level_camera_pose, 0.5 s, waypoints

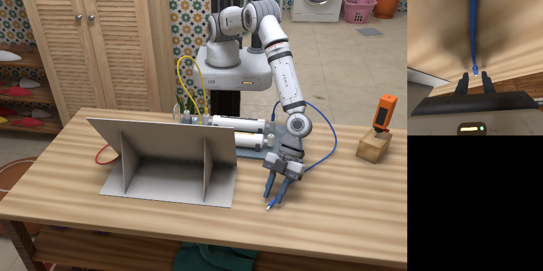R 180 768 746, -35 80 -49, 81 -1 -59, 30. Base. Camera 1597, -2 58 81, 100 3 0
R545692437465580451581499441030 B500500500

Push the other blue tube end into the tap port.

R545695436464580452580501441030
